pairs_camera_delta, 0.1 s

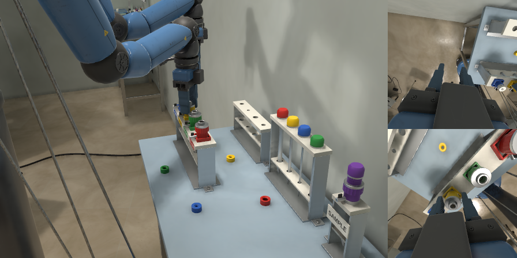R -14 -67 1117, 5 90 43, -40 41 -82, 45. L 5 -247 1360, 4 91 42, 17 41 -90, 40. Base. Camera 584, -4 -90 -43

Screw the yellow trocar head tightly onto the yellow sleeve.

R: position x=+0 y=+0 z=-1 rotation rx=-1.2 ry=-25.7 rz=-12.2 | L: position x=+0 y=+0 z=+0 | base forward=+0 left=+0 turn_left=+0.0
